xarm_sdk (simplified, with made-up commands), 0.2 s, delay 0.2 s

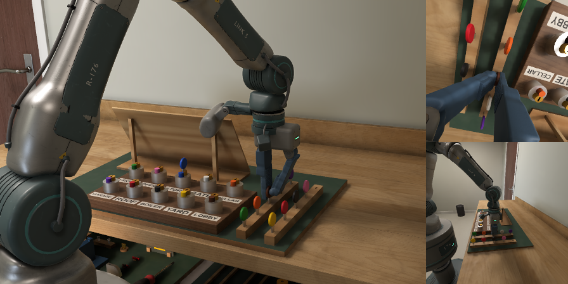R 531 22 52, 0 0 -100, -34 94 0, 4. Camera -227 -723 498, 61 74 -30, 76 -65 -5
arm.set_servo_cartesian([531.3, 21.6, 51.8, 179.9, 0.0, -160.1])
arm.set_gripper_position(36)

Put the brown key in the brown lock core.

arm.set_servo_cartesian([524.1, 25.3, 91.8, 179.8, 0.0, -160.1])
arm.set_gripper_position(0)
